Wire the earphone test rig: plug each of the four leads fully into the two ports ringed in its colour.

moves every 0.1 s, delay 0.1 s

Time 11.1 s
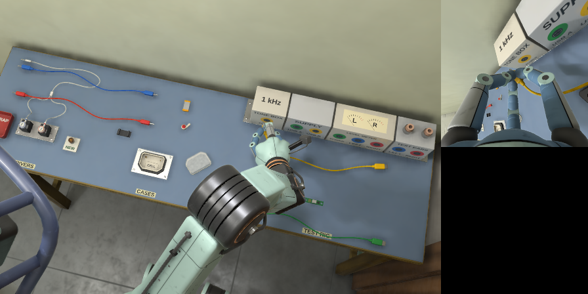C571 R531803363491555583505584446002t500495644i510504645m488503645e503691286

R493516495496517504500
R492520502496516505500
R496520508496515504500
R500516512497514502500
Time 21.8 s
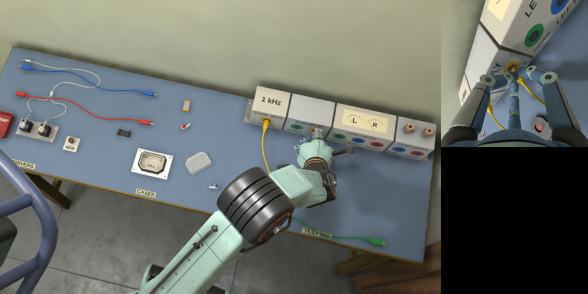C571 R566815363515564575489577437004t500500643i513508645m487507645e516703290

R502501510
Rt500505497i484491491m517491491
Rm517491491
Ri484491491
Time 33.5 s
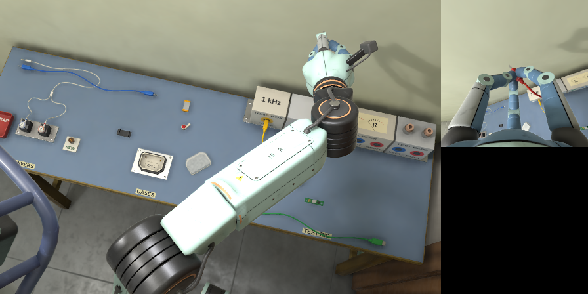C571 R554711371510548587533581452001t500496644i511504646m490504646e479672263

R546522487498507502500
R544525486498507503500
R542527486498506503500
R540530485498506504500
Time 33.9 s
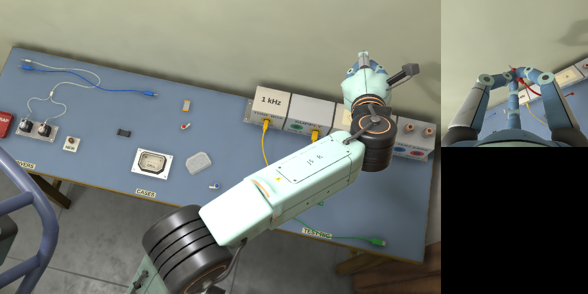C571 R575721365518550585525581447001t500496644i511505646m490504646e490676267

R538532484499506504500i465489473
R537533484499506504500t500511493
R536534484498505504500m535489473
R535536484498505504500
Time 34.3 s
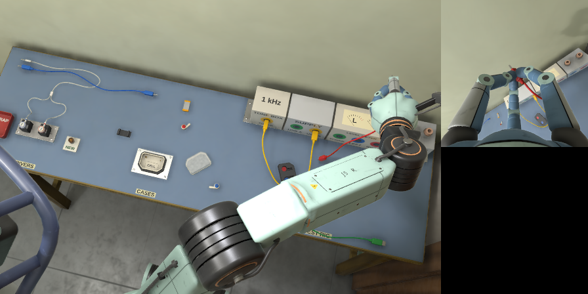C571 R592734358521553582515581443001t500496644i511505646m490504646e502682270

R534538484499505504500
R533537484499505504500
R531539484499505505500t500511494
R529541485499504505500
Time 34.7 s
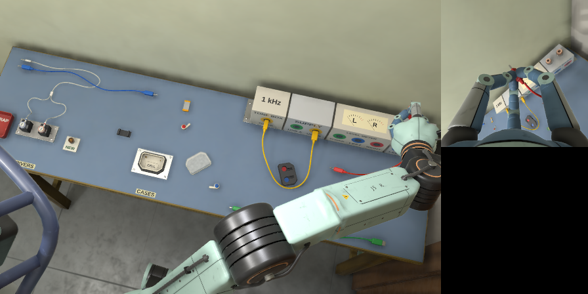C571 R608751351523557579506580441001t500496644i511505646m490504646e515691271

R527542486499503504500t500510494
R525543486499503504500
R522545485499504505500
R519547486499503505500
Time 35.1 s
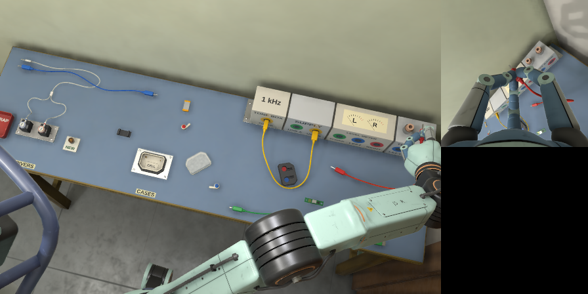C571 R620769344523560577497579439002t500496645i511505646m490504646e527702272

R516549488500503505500m535490472
R514549489500503505500
R513550490499502505500
R513551493500501504500
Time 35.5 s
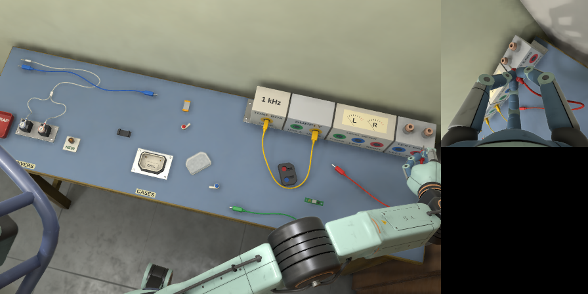C571 R627790339521562576488578439002t500496644i511505646m490504646e537715271

R512546500501500502500t500509494
R509539506
R506529510501499500500t500509495
R504519511501498499500
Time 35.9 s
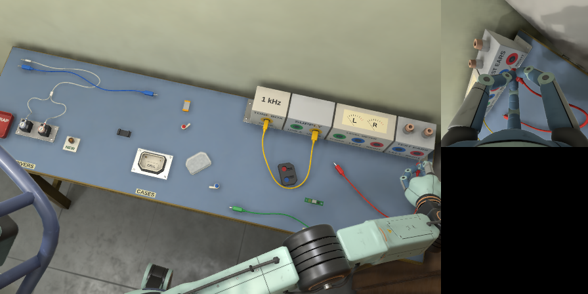C571 R632811338519563576484578439002t500496644i511505646m490504646e545732271

R502510507i464489472
hold
R500500500
Rt500509495m536490472
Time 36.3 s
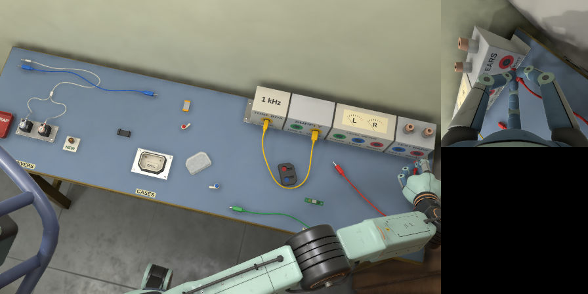C571 R633816341518562577486579440002t500496645i511505646m490504646e547738272

Ri464490472
R501499503
R501499505
R501500507t500508495
R502499508
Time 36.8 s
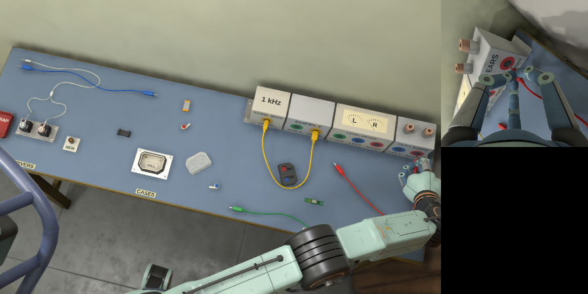C571 R633816342518562577486579440002t500496645i511505646m490504646e547739273

R502499509
R502500509t500508496
R502501511
R503502512
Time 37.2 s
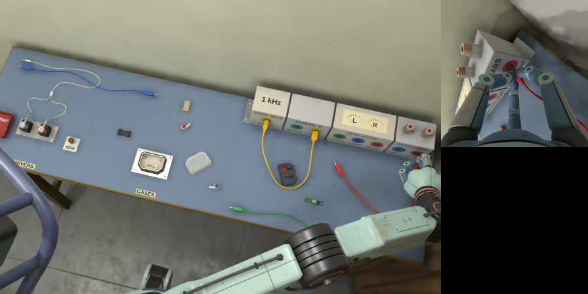C571 R634815345518562576486578440002t500496644i511505646m490504646e547742274

R503501514t500506497
R503502516t500517487i470483476m530483476
hold
R502503513
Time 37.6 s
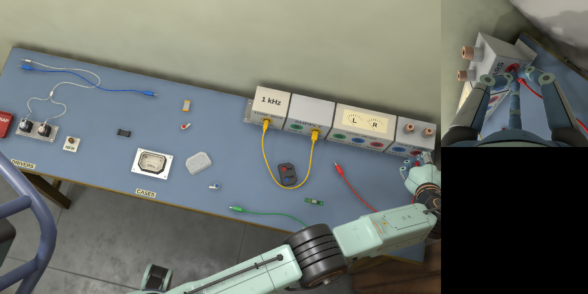C571 R635815346518562576486578439002t500499643i511507646m490507646e547744275

hold
hold
R500502505t500507495i484490490m517490490
R498501500t500499500i499500500m501500500
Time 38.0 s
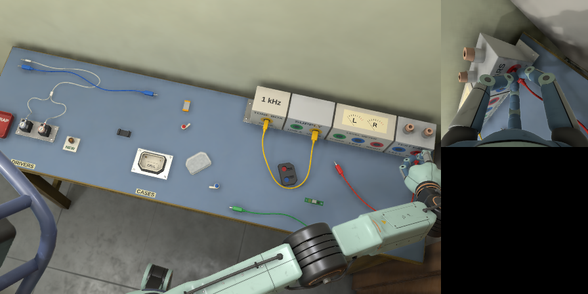C571 R635815347518562576486578439001t500500642i511506646m490506646e547744275

R498501500t500498500i501501500m498501500
R498498500t500497500i502503500m497503500
R497489496500499499500t500485502i508505500m491505500
R496479491499498498500t500477503i514509499m486508500
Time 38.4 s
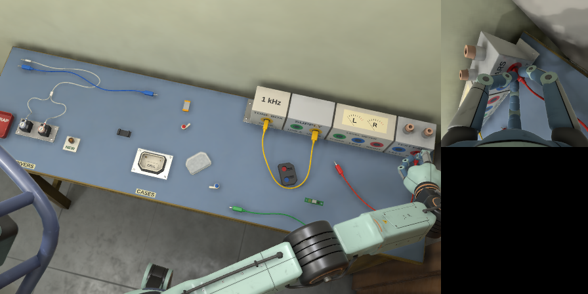C571 R634815347518562576486578440006t500498642i514508647m488507646e547742275

R489470485498495497500t500479503i513508499m490506500
R479470483496492497500i506503500m494503500
R468479484495491499500t500495501i500500501
R459490486495490501500t500498501
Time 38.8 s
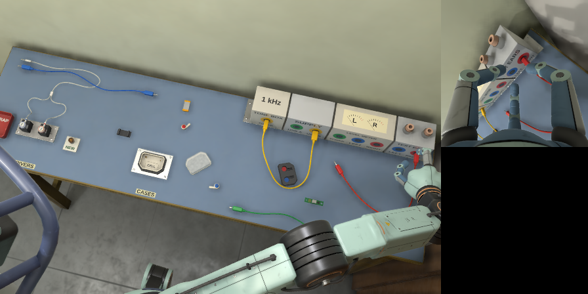C571 R627803341514564575495577436040t500474646i527515646m476514646e543728273

R455498489496489502500
R455503490496488502500i499499500
R455507492496488503500t500499500
R455509493497487503500
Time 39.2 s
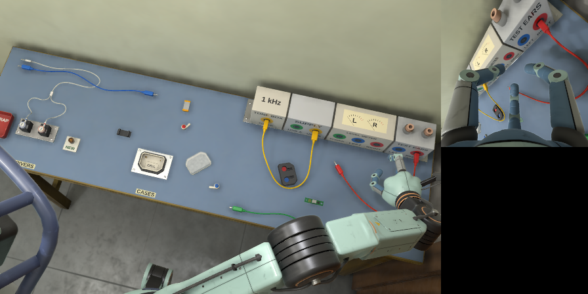C571 R608802336501568573504573432040t500473647i525514647m476514646e536714272

R456514494498487503500
R460521496498487503500
R472527502499487502500
R484532506500488501500
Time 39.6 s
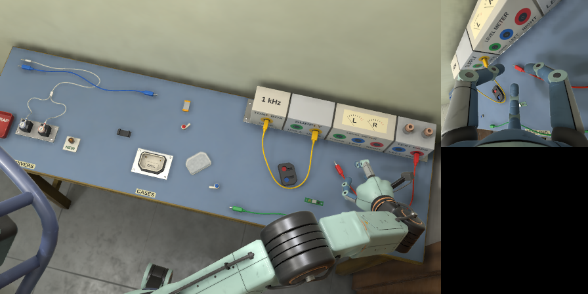C571 R590809334486570570515571431040t500472646i525514647m476514646e533710273

R493528506500491500500
R497521505500494500500
R499510503
hold
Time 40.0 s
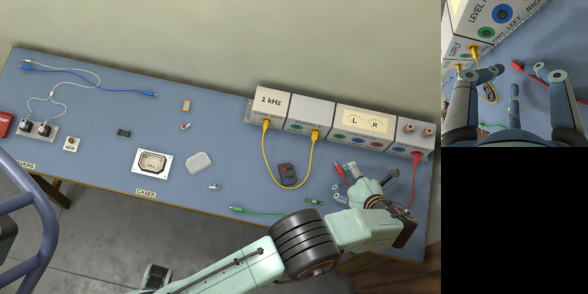C571 R586820336478570568522571434040t500472646i525514647m476514646e537718276

hold
R499503505t500505500i495497500m504498500
R497507510
R497509512i495497500
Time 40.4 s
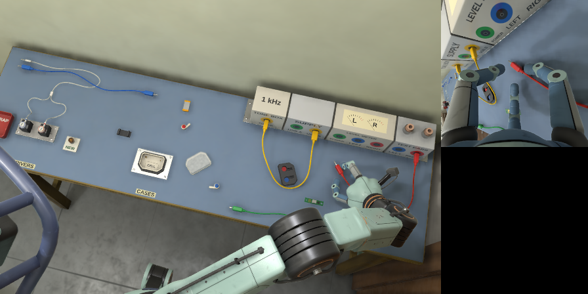C571 R586821337477570568522571434036t500474646i523513647m477513646e538719276

R497509511499500499500t500505500i495497500m504498500
R497509509i495497500m504498500
R498508506t500505500i495497500m504498500
R499506503t500505500i495497499m504498500
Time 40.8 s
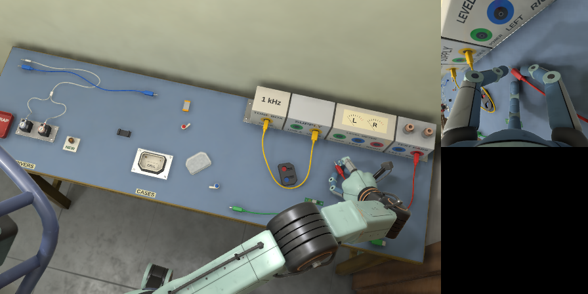C571 R585825342478571567523571433024t500480646i517510647m482511646e537722279

R500504501t500505500i495497499m504498500
R500503501t500505500i495498500m504499501
Rt500505500i496498500m504499501
R500502501t500505500i496498500m504499500
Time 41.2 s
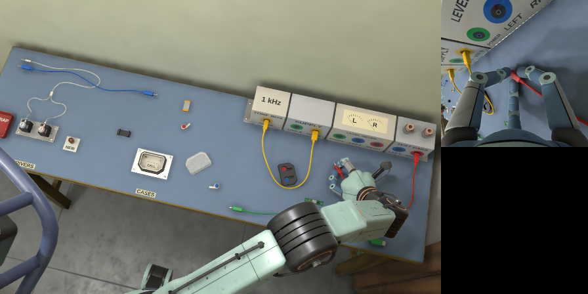C571 R585826342478571567523571433013t500486646i512506647m486506646e538723280

Rt500505500i500501500m500502500
Rt500505500m499503500
R500502500t500505500
R500502500t500503498i494498497m506499498
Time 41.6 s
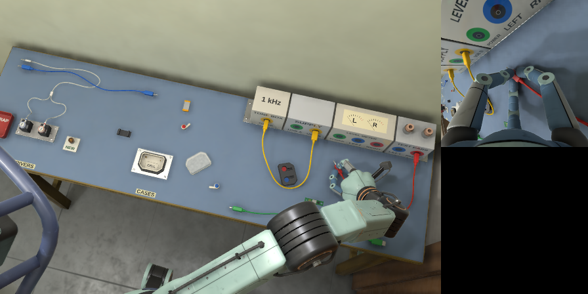C571 R585826342478571567523571433008t500492647i512506647m486506646e538723280

Rt500512492i482491489m518492490
Rt500511493m518492491
R500499500t500511493m517493491
R501495500t500512493i482492489m518493490
R502486499501503500500m519493489
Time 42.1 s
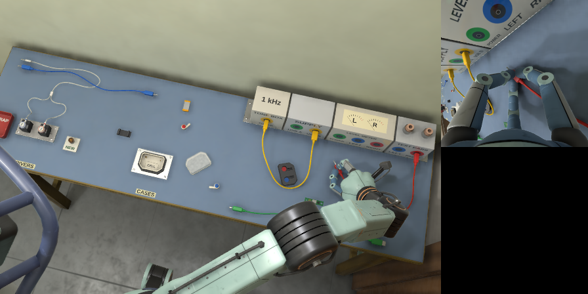C571 R584827342478571567523571433005t500493645i510504646m487504646e538723280

R504478496502507500500t500511494i480491488m520492488
R506471494502513499500i479490487m521491487
R509468492503516500500t500512493i478490485m522491486
R514471490503518500500i477490484m523491485
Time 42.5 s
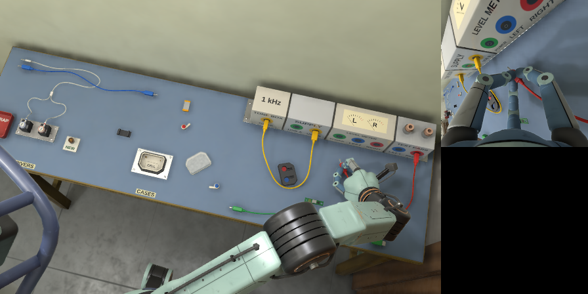C571 R586820341483569570518572433003t500495644i510504646m487504646e534715278

R521478489503518499500t500513492i476489484m524490484
R528486494504518499500i475489483m525490483
R532495502504517499500t500514491i474489482m526489482
R527510514504515500500i474488480m527489481
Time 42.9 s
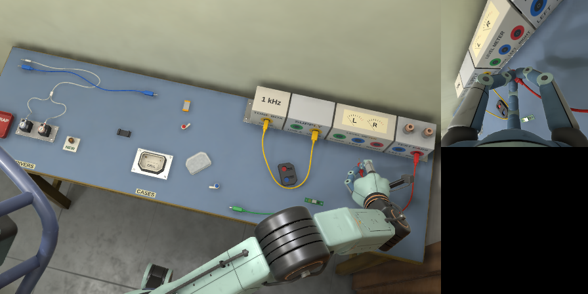C571 R596808338506565575498576435003t500495644i509504646m487504645e531707274

R519520523504513502500t500515490i473488479m528489480
R511521523503509502500t500516489i472487478m529488479
R505516518501505501500i471487478m530488478
R501509509500502500500t500517489i470487477m531487477
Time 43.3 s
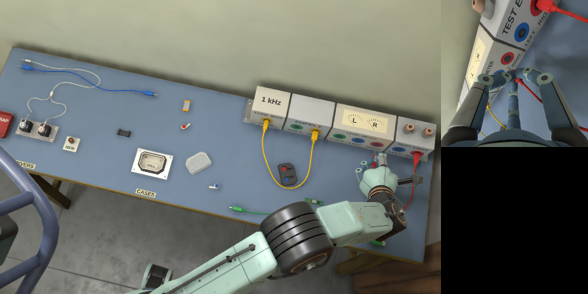C571 R606814345519562576485579440002t500496644i509504645m488504645e534715278

R500503503i470487476
hold
Rt500516489m531488476
hold
R502499502501501500500
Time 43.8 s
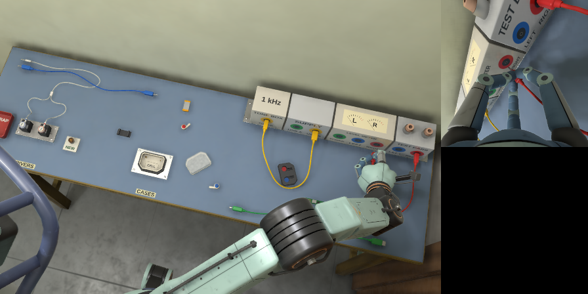C571 R606816348520562576483579440002t500496644i509504645m488504645e534717280

R503499503
R503499504
R503499504500500499500i469488476m532488476
R502500505
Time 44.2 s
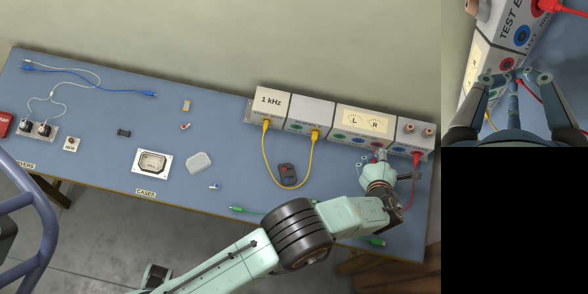C571 R607815349521561576483579441002t500496644i509504645m488504645e534717280

R502500507
R502500509
R502501509t500515490i469488475
R502501511t500514491m532488477
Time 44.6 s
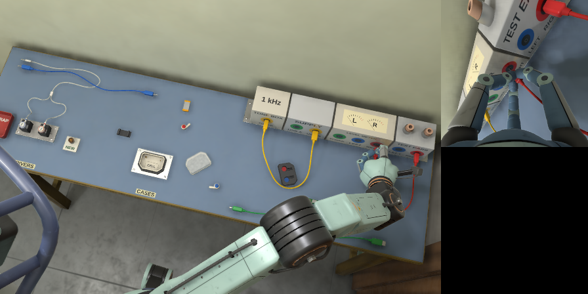C571 R608815351521561576484579441001t500497643i509504645m488505645e534718281

R503500511
R503501513i469488476
R503502515m532487476
R503502513t500516488i472483477m529484478
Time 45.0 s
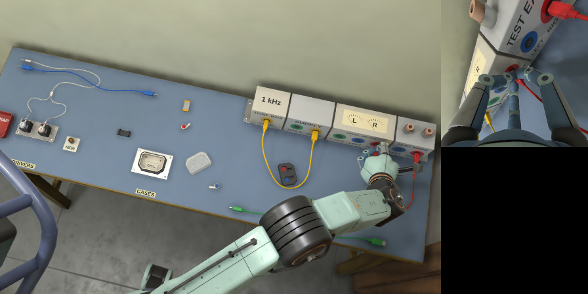C571 R608815354521561576483579441001t500498643i509505645m488506645e534720282

Ri472483477
Rt500515489
hold
R502502510t500511492i478486484m523487485
R500502505t500504498i492495496m509495496
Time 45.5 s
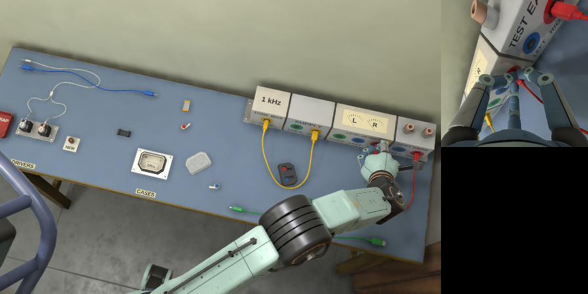C571 R609815354521562576483579441001t500499642i509506645m487507645e534720283

R498501500t500499500i501500500m499500500
R498500499t500497500i502502500m497502500
R498497499500501500500t500496500i503503500m496503500
R497487495499504501500t500481502i513508500m485509501
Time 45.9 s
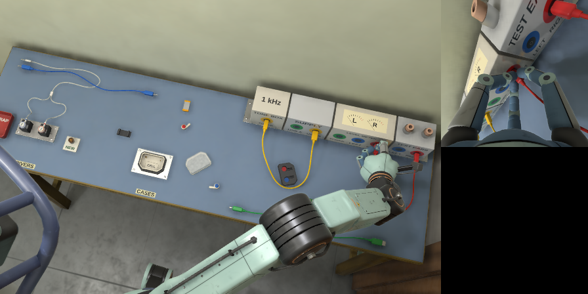C571 R608815354521561576484579441005t500497643i512507646m486507646e534719282

R492477492498507501500t500477503i515509500m489507501
R478473495496510503500t500481503i511506500m494504501
R463475501494513505500i504502500
R453481507493513505500
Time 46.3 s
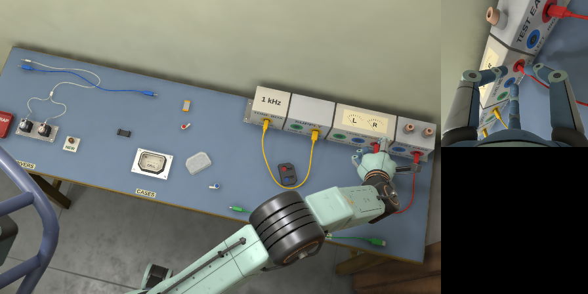C571 R604807351527564572476577441038t500476645i525515646m475514646e527708282

R449489511493511505500i499499501
R448494514493510505500
R449497515493509504500t500499500
R448498516494508503500
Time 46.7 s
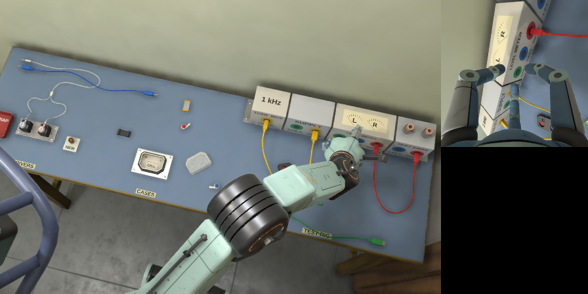C571 R585802354534572561461570439040t500473646i525515646m476514647e510694285

R448499516494507502500
R448500516494507502500
R449501515495507502500
R448502515495506501500
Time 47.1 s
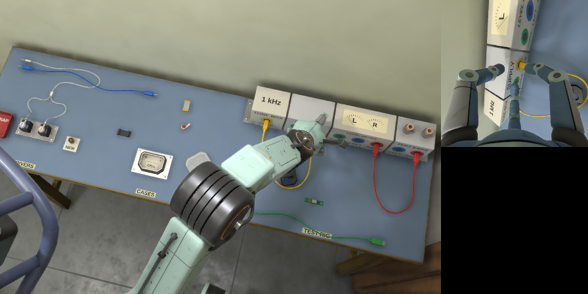C571 R563801361538578550451562439040t500472646i524514647m476514647e496688287

R448502516496506500500
R447502516496506500500
R448502516496505500500
R449502516497505499500
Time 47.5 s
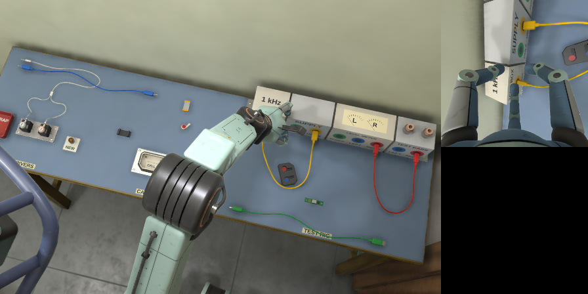C571 R538801369542582539444557440040t500472646i524514647m476514647e485686291

R450502516497506498500
R449502517497506498500
R449502517498506498500
R449502517499506497500
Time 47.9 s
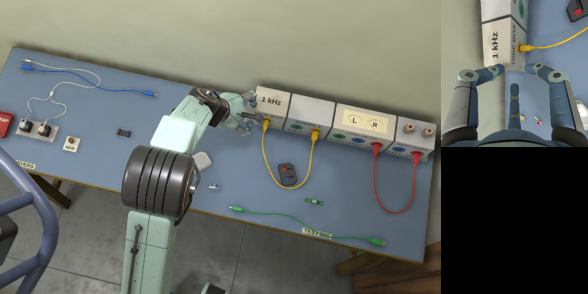C571 R515802376547582531440556443040t500472646i524514647m476514647e475688296

R449502517499506497500
R449503517500507497500
R449503517500508496500
R450503516501508496500
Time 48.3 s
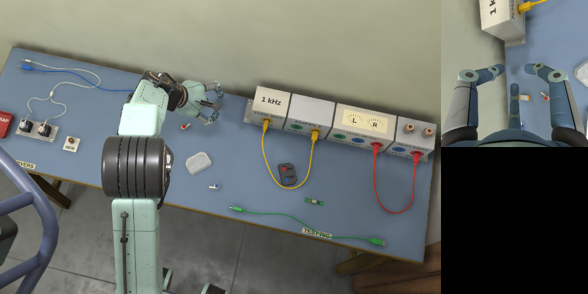C571 R496803382553581526438558447040t500472646i524514647m476514647e464693304

R449504516502509496500
R449505517503510496500
R449505517504510497500
R450506517505510497500
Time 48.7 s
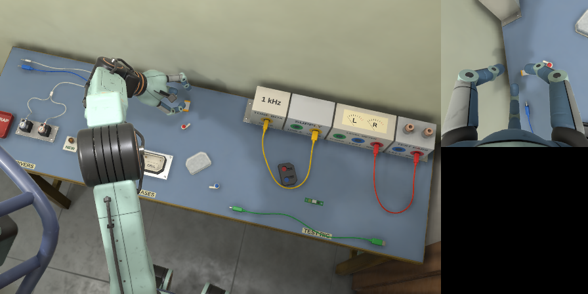C571 R471804390562576519435564459040t500472646i524514647m476514647e451703312

R450507517506511498500
R450509517507513498500
R453513517507514499500
R465521514506514499500
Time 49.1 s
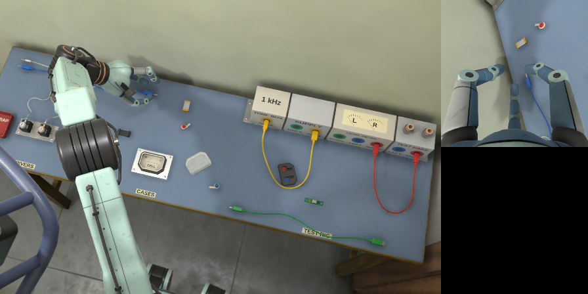C571 R449807397568572513431569476040t500472646i524514647m476514647e437719319

R479526510505513499500
R493525506504510499500
R501520502502507499500
R503512500
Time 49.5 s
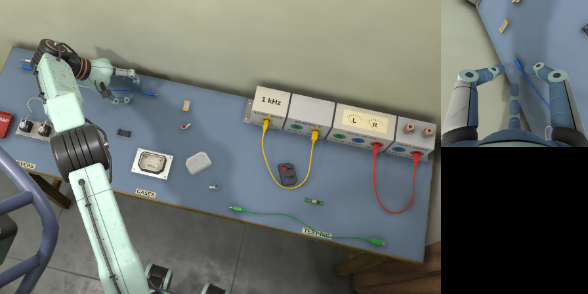C571 R438817401571570505430571494040t500472646i524514647m476514647e428741325

hold
hold
hold
R507504502500500501500t500504500i495497500m505497500
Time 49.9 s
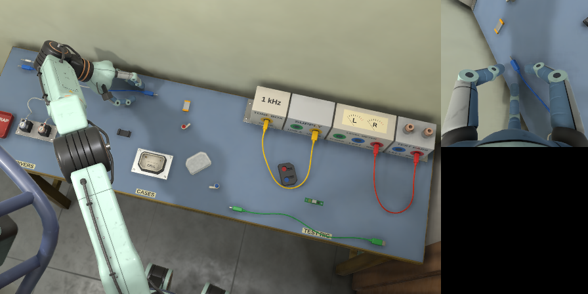C571 R439820401571570503430571497040t500472646i524514647m476514647e428745325

R513508503
R515509503t500504501i495497500
R514510503500499501500t500504501i495497500m505497500
R511510501t500505500i495497500m505497500
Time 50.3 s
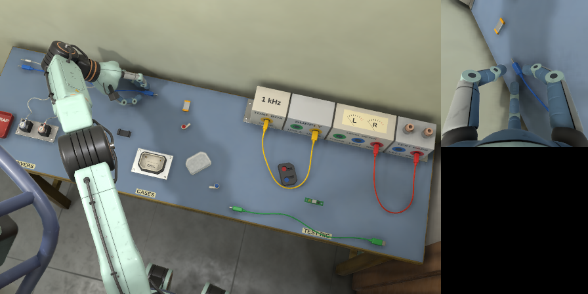C571 R443823402571571503429571497031t500476647i520512647m480511647e431745326

R508509500t500506500i495497500m505497500
R504506501t500506500i495497500m505497500
R502504501t500506500i495497500m505497500
R500503500t500506500i494497500m505497500
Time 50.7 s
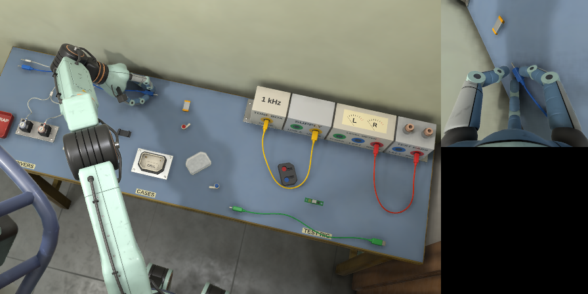C571 R447826402570571503429570496018t500482647i515508647m486508647e433745327

R500503500t500506500i499500500m501500500
Rt500506499i499501499
Rt500506499
R501502500t500506500
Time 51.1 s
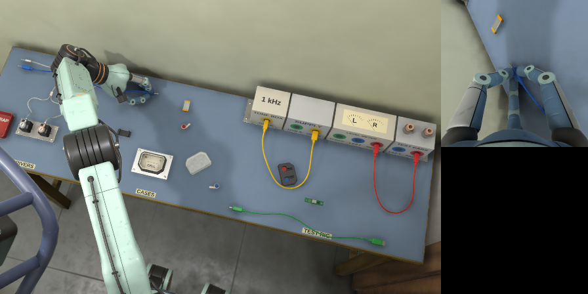C571 R447827402570571503429570497010t500489647i513505647m487505647e433746327

Rt500501500i498501500m502501500
Rt500508495i486494493m513494493
Rt500510493i483492491m516492491
Rt500511493i483492490m517492490
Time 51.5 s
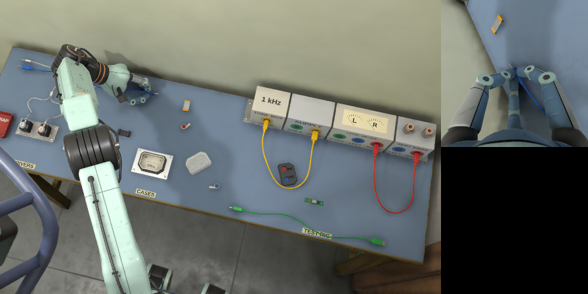C571 R447827402570571503429570497006t500493646i512505646m488505646e433746327

R500499500t500511494i482492490m517492490
R500495500t500511494i481492489m518492490
R502484498500497500500t500512493i480491488m519492489
R503471495500495500500i479491487m520491488
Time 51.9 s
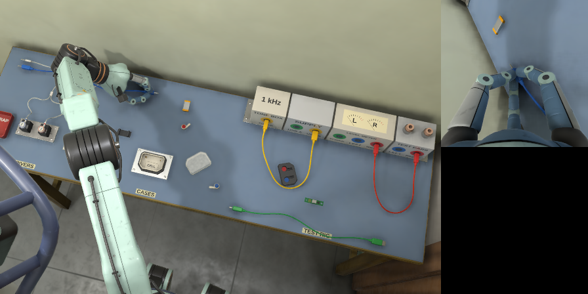C571 R447826402570571504429570496004t500495645i512504646m489504646e433745327

R504458494500492501500t500512493i478490486m521491487
R504450495501489502500t500513492i477490485m521490486
R504446496502488503500i476490484m522490485
R504446496503488503500t500514491i475489483m523489484
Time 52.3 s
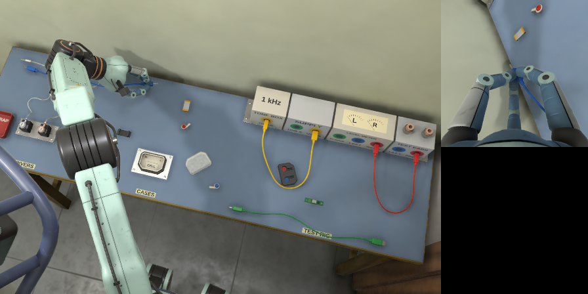C571 R449807401568572515429569487003t500495645i512504646m490504646e436724322

R503446496504488503500i474489482m524489483
R503445496506488503500t500515491i473488482m525488483
R503446497507489503500t500515490i472488480m526488481
R503446497507489503500
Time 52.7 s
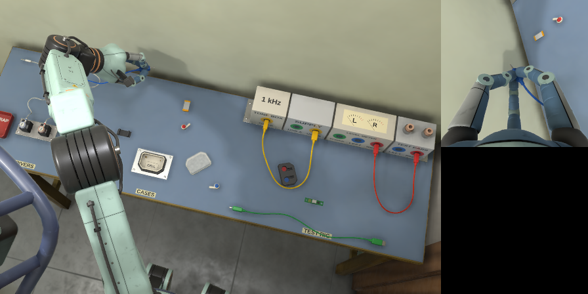C571 R450783399560573532429567479002t500496644i512504646m490504646e443701309

R503445497508489503500t500517489i470487478m528487479
R503446497509489503500
R505447496509489502500t500518488i469487476m529486477
R508448496509490501500i468486475m530486477
